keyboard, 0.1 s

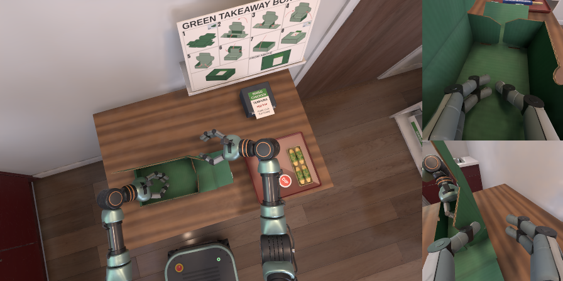R -27 989 188, -87 47 11, 14 1 99, 44, tips 0 -30 145, 12 31 146, -12 30 146. L -186 1123 69, 66 70 28, 37 2 -93, 6, tips 0 13 145, 12 -12 147, -12 -8 144. Base. Camera 1147, 0 98 21, 100 0 0

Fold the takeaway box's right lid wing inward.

R> a3 s7 q1 z3 thumb 0 -2 1 L> f1 z4 middle 0 -1 1
